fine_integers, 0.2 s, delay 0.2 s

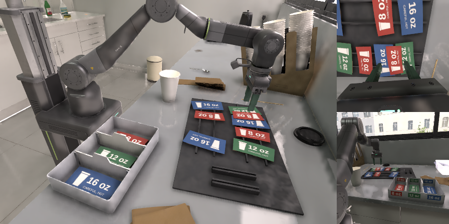R 755 81 81, 0 -1 -100, -18 98 -1, 63. Base. Camera 630 -626 448, -22 80 -55, 96 29 4
75466,8138,8057,2797,-31236,97,6253,0,0,0

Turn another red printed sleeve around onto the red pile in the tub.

76410,9230,3950,3370,-31259,64,6253,-5,-19,-2
